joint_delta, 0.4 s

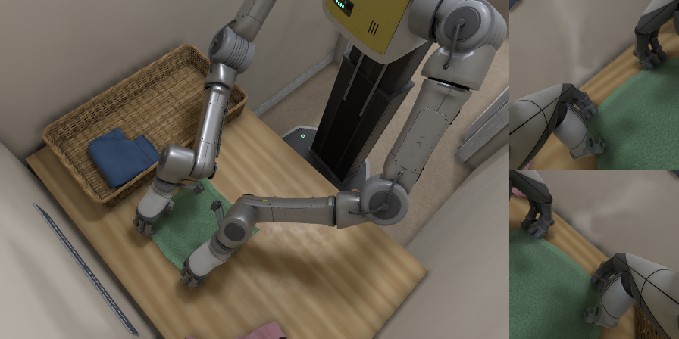R joints 46 2 -50 45 11 -44 45, 758 11 18, 2 0 -100, 98 22 2, 46, tips 14 20 133, 24 84 133, 6 81 135, -12 80 131. L joints 38 28 -58 70 13 -50 64, 734 192 17, 3 0 -100, -100 -4 -3, 48, tips 14 -19 133, 24 -84 133, 6 -83 134, -11 -79 131. Torso joints 873. Base. Camera 809 440 1089, -31 -34 -89, -80 60 6

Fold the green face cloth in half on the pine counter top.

R521487499451514527492482t502517498i500494501m500496499r500498500 L512491500470508515491476t502480497i500510501m500505500r500502500 B500500500
